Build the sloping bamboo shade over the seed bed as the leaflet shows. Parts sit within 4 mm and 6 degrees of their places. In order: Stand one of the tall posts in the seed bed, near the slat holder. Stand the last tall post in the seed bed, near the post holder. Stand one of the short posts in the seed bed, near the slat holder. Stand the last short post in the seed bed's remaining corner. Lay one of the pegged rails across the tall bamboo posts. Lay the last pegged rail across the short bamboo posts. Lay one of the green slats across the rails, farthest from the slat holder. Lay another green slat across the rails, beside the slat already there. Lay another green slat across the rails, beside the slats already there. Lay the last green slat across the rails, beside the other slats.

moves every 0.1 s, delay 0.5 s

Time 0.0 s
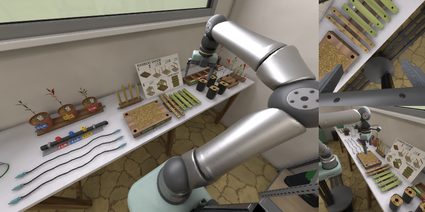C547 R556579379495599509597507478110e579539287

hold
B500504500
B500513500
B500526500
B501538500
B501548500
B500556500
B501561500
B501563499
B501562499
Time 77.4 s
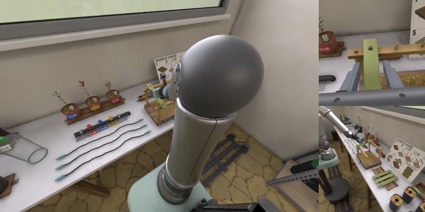C547 R497605390456551574586500551042e521517277

R542512527499500499500
R540518526499500499500
R539522526499500499500
R539524525
R539524525
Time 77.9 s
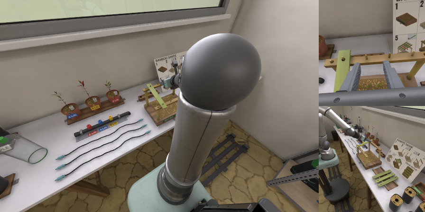C547 R516600402457555572586500551042e523518286

R539523525499500499500
R539523525
R540524525499501499500
R539524525
R538523524
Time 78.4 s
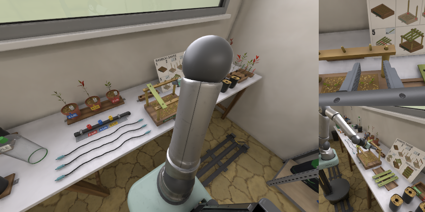C547 R538612415457556571586500552042e530526309

R539523524499500499500
R539523525
R539524526
R540524525499501500500
R539523524499501499500
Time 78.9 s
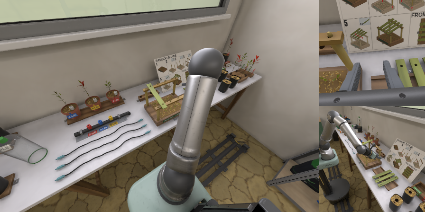C547 R560625429458558570586500551042e541539328

R538523524
R538522524500500499500
R535520522
R526516517500501500500
R517511511500501500500
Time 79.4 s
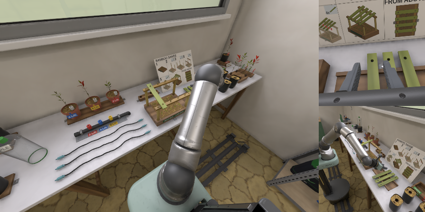C547 R582638442459560568586501551042e554559342

R508504506
hold
hold
hold
hold
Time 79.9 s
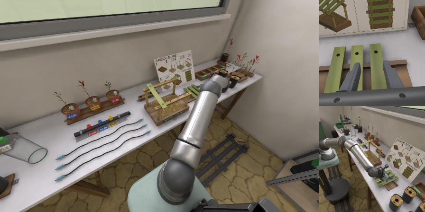C547 R598648452459561568586501551042e566581349

R500500500
R501500501
hold
R501500500
hold
hold
